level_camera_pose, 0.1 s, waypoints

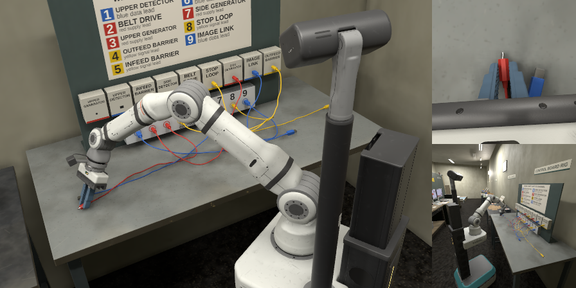R -482 921 1109, -36 86 -35, -69 0 73, 14. Base. Camera 936, -3 54 84, 100 6 0
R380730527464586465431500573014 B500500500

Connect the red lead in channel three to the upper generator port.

R380730527464586465431500573002
